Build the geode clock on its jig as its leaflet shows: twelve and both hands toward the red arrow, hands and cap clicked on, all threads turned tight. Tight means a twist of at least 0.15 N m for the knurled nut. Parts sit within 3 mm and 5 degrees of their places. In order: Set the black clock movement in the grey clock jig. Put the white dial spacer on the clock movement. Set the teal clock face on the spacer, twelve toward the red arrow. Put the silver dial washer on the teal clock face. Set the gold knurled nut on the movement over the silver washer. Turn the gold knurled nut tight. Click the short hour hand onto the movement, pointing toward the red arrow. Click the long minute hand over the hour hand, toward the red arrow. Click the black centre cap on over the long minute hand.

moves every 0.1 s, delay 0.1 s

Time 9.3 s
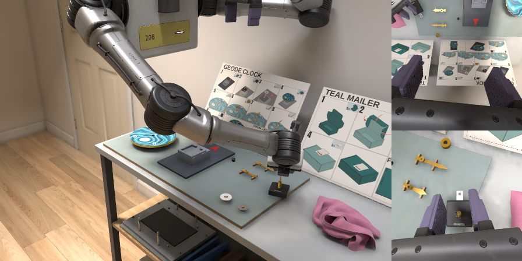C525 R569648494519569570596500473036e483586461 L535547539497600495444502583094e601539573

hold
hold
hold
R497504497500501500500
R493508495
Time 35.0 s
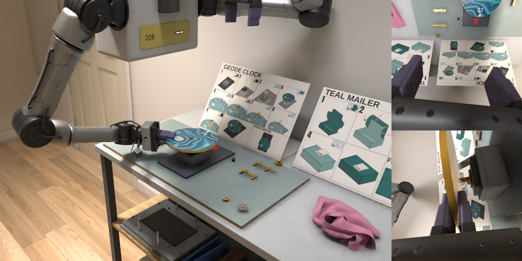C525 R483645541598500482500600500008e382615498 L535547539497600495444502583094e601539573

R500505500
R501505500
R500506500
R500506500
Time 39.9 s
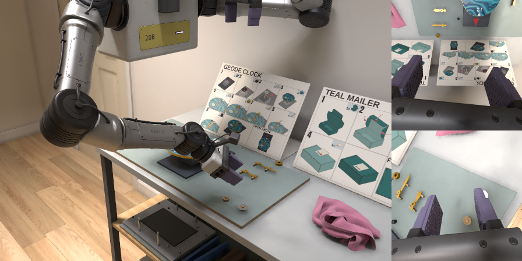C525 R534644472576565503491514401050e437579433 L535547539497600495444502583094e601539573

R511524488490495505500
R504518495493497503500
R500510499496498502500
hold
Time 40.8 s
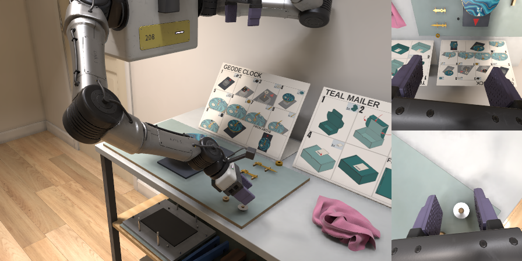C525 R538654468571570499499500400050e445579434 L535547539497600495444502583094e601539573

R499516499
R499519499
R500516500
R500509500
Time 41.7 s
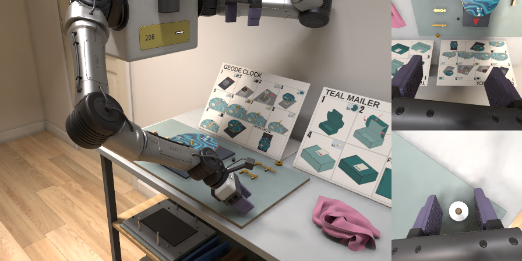C525 R538661467571570499499500400050e445583437 L535547539497600495444502583094e601539573

hold
hold
R500500500500500500494
hold
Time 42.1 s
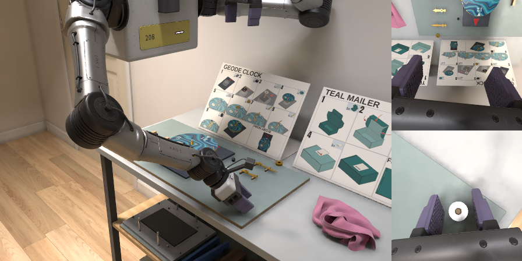C525 R538661467571570499499500400038e445583437 L535547539497600495444502583094e601539573

R500500500500500500494
hold
R500500500500500500494
hold
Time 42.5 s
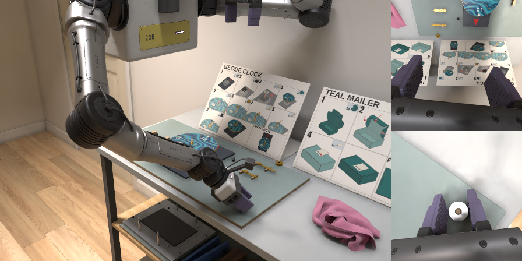C525 R538661467571570499499500400029e445583437 L535547539497600495444502583094e601539573

hold
R500500500500500500494
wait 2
R500491501
R499481503
R496470507
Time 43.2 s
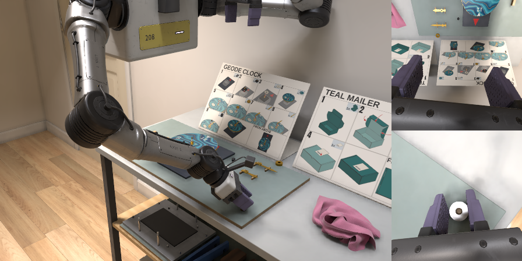C525 R538657468571570499498500400029e444581435 L535547539497600495444502583094e601539573

R492464515500499500500
R487464526500498500500
R483469535500498500500
R479477542
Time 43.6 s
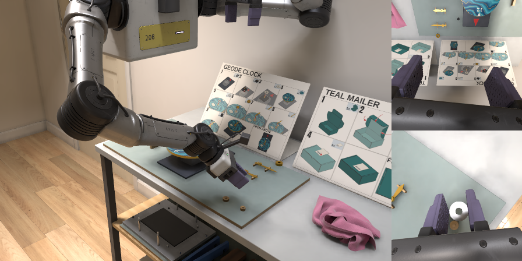C525 R533643478571570500500500400029e442575432 L535547539497600495444502583094e601539573

R477483546500499500500
R477488547500498500500
R477492548
R476495548500498500500
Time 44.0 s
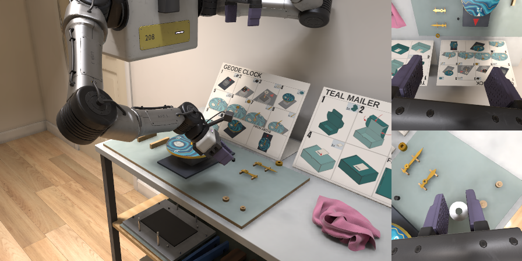C525 R523637497571570501502500400029e442581435 L535547539497600495444502583094e601539573

R476497548
R476497548500499500500
R476497548500498500500
R476497548
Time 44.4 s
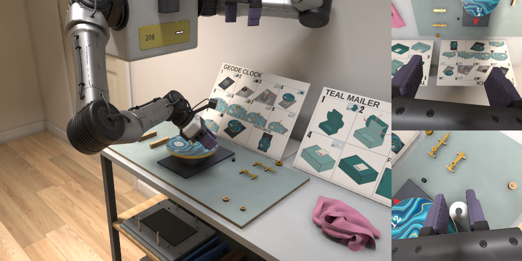C525 R512635518571570503505499400029e444593443 L535547539497600495444502583094e601539573

R476498547
R479500542501499500500
R483501535
R489505522500499500500
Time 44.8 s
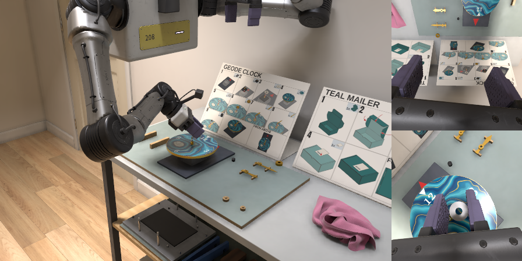C525 R503635536571570504506500400029e446604455 L535547539497600495444502583094e601539573

R494507512
R497506504
hold
hold
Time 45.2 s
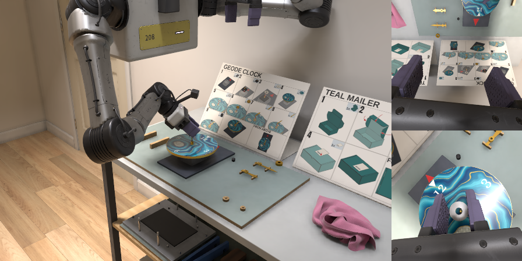C525 R501637539571570505507500400029e446606458 L535547539497600495444502583094e601539573

hold
R500501499
R500504499500499500500
R500506498
R500506499
R500505500
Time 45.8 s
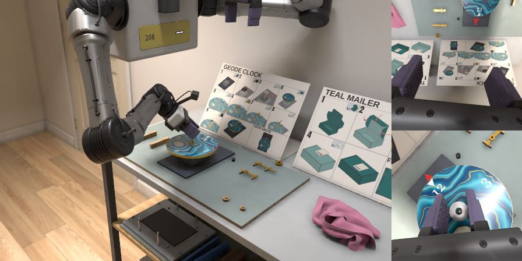C525 R501639538571570505507500400029e445606457 L535547539497600495444502583094e601539573

R500505500
R500506500
R500506500
R500506500
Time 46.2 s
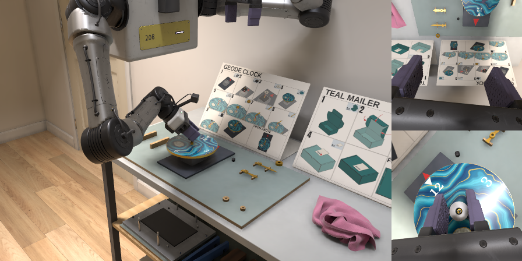C525 R501641538571570505507500400029e445606458 L535547539497600495444502583094e601539573

R500505500
R499505500
R500506500
R500506500
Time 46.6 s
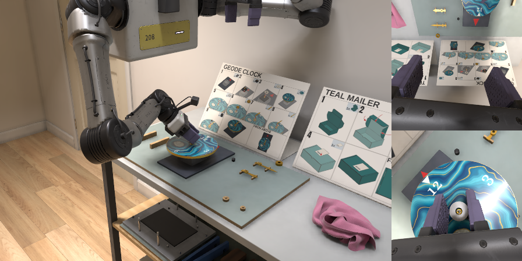C525 R501644538571570505507500400029e444607458 L535547539497600495444502583094e601539573

R500505500
hold
hold
hold
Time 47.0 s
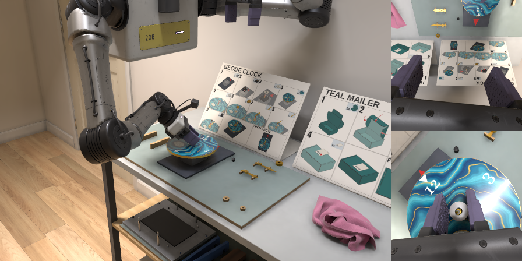C525 R501645538571570505508500400029e444607458 L535547539497600495444502583094e601539573

R500500500500500500511
hold
hold
hold
hold
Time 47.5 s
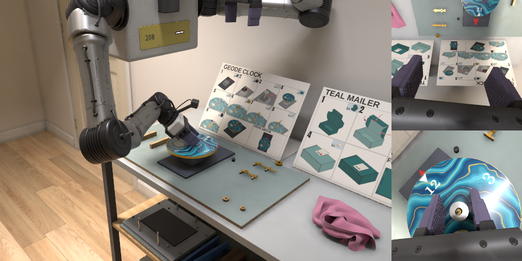C525 R501645538571570505508500400040e444607458 L535547539497600495444502583094e601539573

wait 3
R501493500500500500506
R503488500500499500500
R510487500500497500500
R519491499500496500500
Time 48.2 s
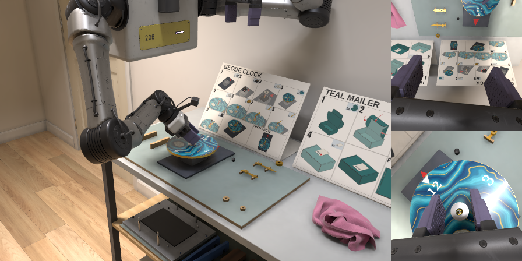C525 R502642538571570506509500400040e446606457 L535547539497600495444502583094e601539573

R532496498500494500500
R541501498500493500500
R548504498500491499500
R550505498500490499500
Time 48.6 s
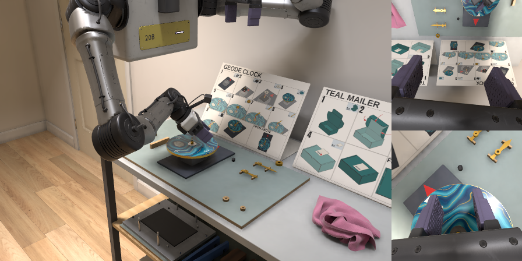C525 R517641538570570512518500402046e458600455 L535547539497600495444502583094e601539573

R551505497500490500500
R551505497500491500500
R551506498501491500500
R550506498501490499500
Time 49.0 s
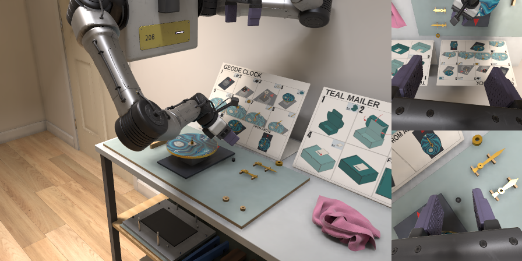C525 R538644537568570522531500405046e473591456 L535547539497600495444502583094e601539573

R550505497500490499500
R550506497500491500500
R550507497500491500500
R548509497500491500500
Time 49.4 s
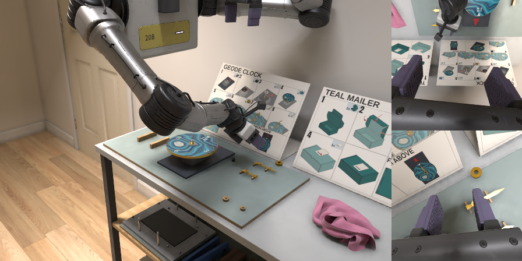C525 R560646536565569532544500410046e488581461 L535547539497600495444502583094e601539573

R541512498500492500500
R532514499500493499500
R518515499500495499500
R508514499500497500500
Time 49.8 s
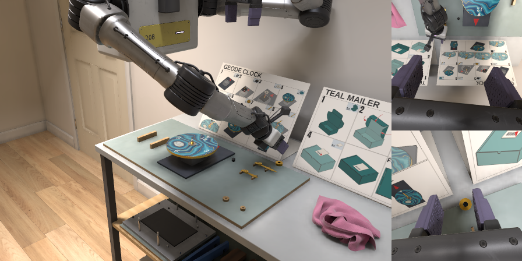C525 R576652535561569539554500416046e499575471 L535547539497600495444502583094e601539573

R502509499
hold
R500501499500500500500
hold
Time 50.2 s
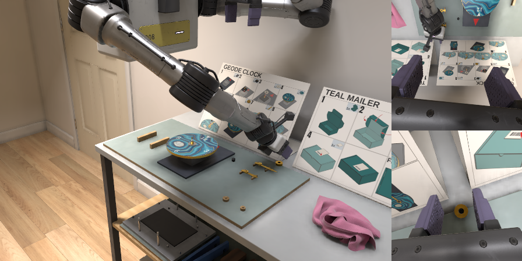C525 R577655535560569540556500417046e500576472 L535547539497600495444502583094e601539573

R500500500
hold
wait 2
R500508499
R500516499
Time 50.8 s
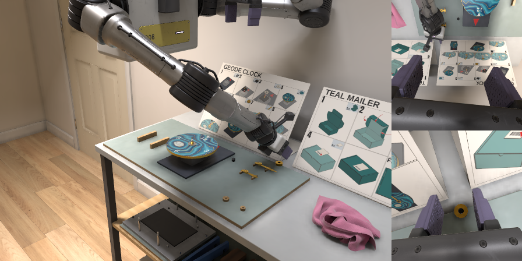C525 R577655535560569541556500417046e499576473 L535547539497600495444502583094e601539573

R500518500
R500515500
R500509500
hold
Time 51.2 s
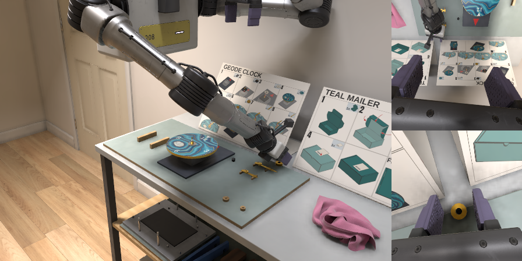C525 R577662535560569540556500417046e499580476 L535547539497600495444502583094e601539573

R500500500
R500500499500500500460
R500500500500500500460
R500500500500500500460
R500500500500500500460
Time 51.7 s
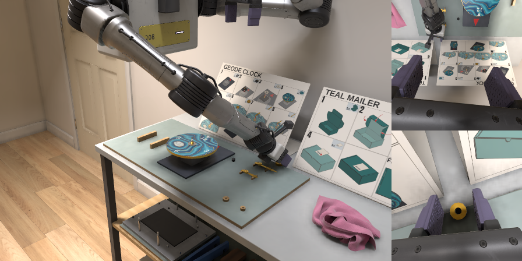C525 R577662535560569541556500417039e499580476 L535547539497600495444502583094e601539573

R500500500500500500466
hold
hold
hold
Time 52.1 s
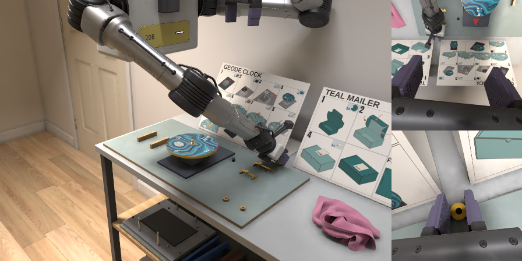C525 R577662535560569541556500417024e499580476 L535547539497600495444502583094e601539573

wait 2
R499492500
R498482500
R493469500
R486463501
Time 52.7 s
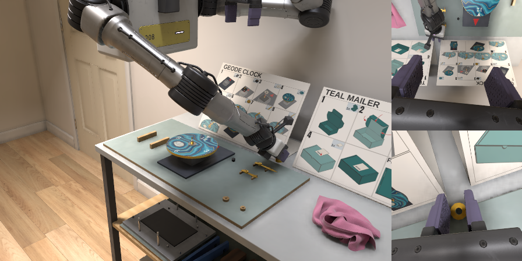C525 R576655535560569540556500417024e499576471 L535547539497600495444502583094e601539573

R474462501e487486468
R464466502e480493467
R456473503e475500469
R452480504e473505474
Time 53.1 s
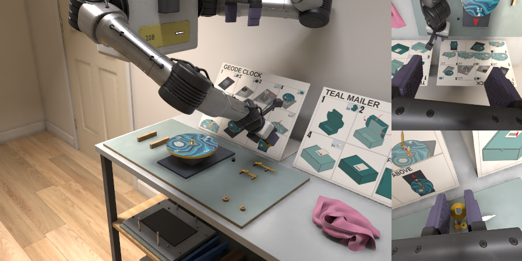C525 R562640536560569540556500417024e491572458 L535547539497600495444502583094e601539573

R449487504e471509477
R448491504e470512481
R447495504e469515484
R447496505e469516486
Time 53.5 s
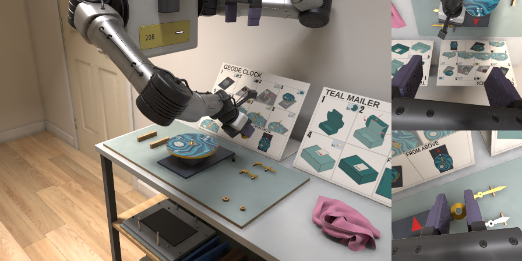C525 R540636537560569540556500417024e479577449 L535547539497600495444502583094e601539573

R446497505e468517488
R447497504e467516490
R447498504e466516492
R449498504e466515493
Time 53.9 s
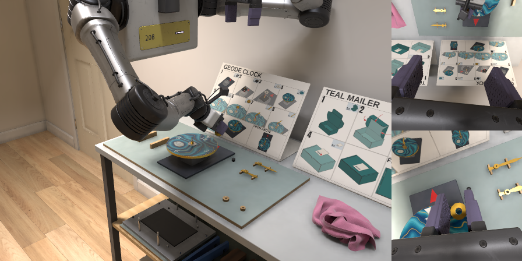C525 R518634539560569540556500417024e464584444 L535547539497600495444502583094e601539573

R455500503e469514495
R463501503e474512497
R476505502e482509500
R487507501e489506501
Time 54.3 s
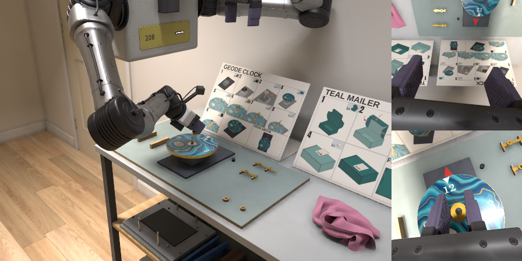C525 R502635540560569540556500417024e453589443 L535547539497600495444502583094e601539573

R496506500e495504501
R499503500e498502501
hold
hold
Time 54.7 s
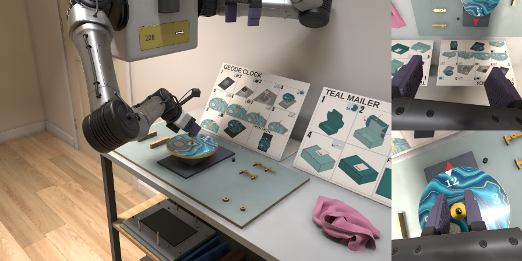C525 R500636540560569541556500417024e452590443 L535547539497600495444502583094e601539573

R500500500
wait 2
R500502500
R501504501
R501506501
R500506500
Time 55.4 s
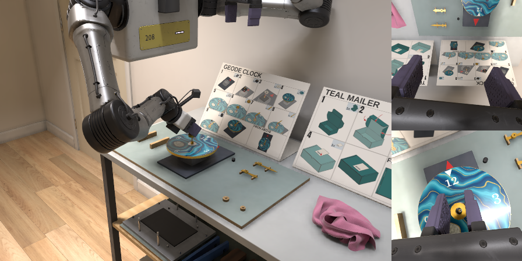C525 R501637540560569541556500417024e452590444 L535547539497600495444502583094e601539573

R499506499
R499506500
R500506500
R500506500
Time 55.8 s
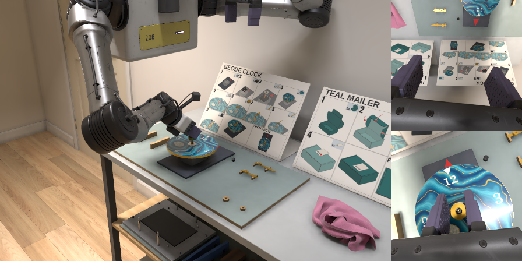C525 R500640540560569541556500417024e451591444 L535547539497600495444502583094e601539573

R500506500
R500506500
R500506500
R500506500
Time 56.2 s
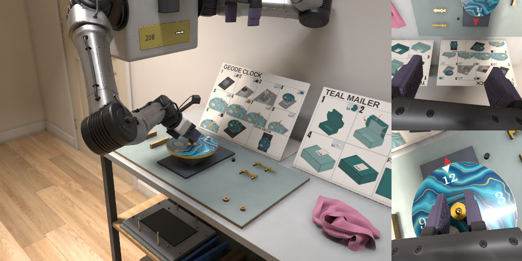C525 R501643540560569541556500417024e450592445 L535547539497600495444502583094e601539573

R500505500
hold
R500500500
hold
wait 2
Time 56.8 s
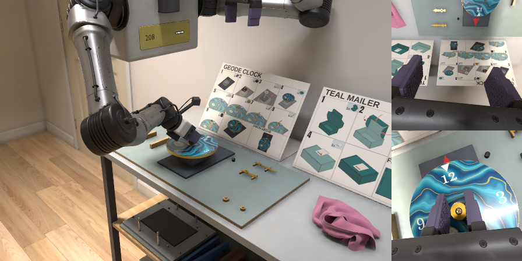C525 R501644540560569540556500417024e450593445 L535547539497600495444502583094e601539573

hold
hold
R500500500500500500512
hold
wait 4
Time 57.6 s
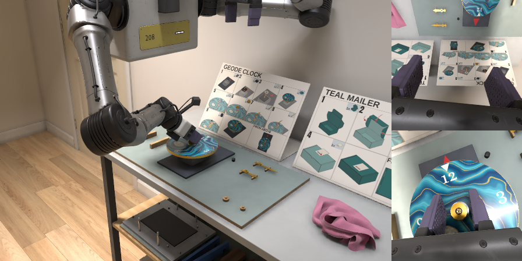C525 R501644540560569540556500417036e450593445 L535547539497600495444502583094e601539573

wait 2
R500491500499500501500
R499483500498500503500
R499487499494499508500
R499496499491500514500
